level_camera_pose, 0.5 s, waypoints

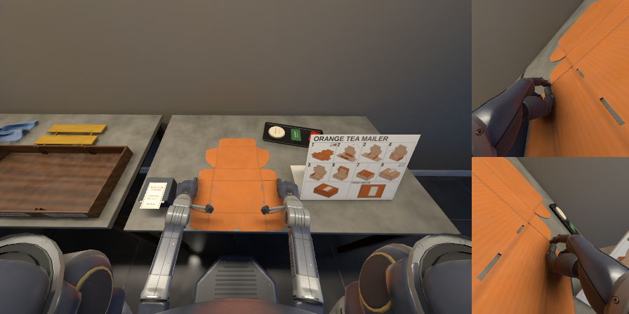R 221 693 331, 16 94 29, 2 -29 96, 0, tips 33 78 94, 29 109 121, 5 40 64, -9 37 59, -22 37 54. L -206 692 336, -15 95 29, 0 29 -96, 0, tips 32 -78 95, 28 -109 121, 5 -40 64, -10 -38 59, -22 -38 54. Base. Head 0 52. Camera 1484, 0 78 62, 100 0 0
R555673333516594529502471596000t500500500i500500500m500500500r500500500l500500500 L448673334485595529500529404000t500500500i500500500m500500500r500500500l500500500 B500500500 E500500

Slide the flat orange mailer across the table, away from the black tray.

R555674325516595527501472596000i500493503m500499500 L449674327485595528499528404000t501499500i501506502m500499499r500500499l501501501 B499500500
